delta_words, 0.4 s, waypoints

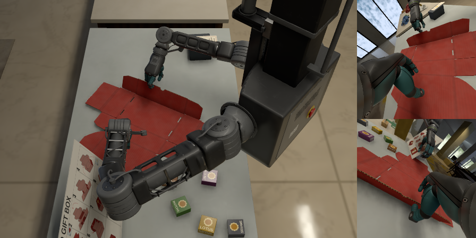R -93 1322 1295, -5 99 -10, -47 -11 -88, 26, tips 16 18 107, 16 75 108, 6 43 74, -10 40 66. L -189 1295 972, 1 100 0, 14 0 -99, 51, tips 15 -14 124, 21 -80 125, 4 -80 125, -12 -81 122. Base. Camera 1416, 1 77 64, 100 -1 0

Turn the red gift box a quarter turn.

R right 0 tipaway 0t499500500i500500500m500500500r500501500 L left 24 up 6 near 34 cw 11 tipleft 1 open 1t500500500i500500500m500501500r500500500 B500500500
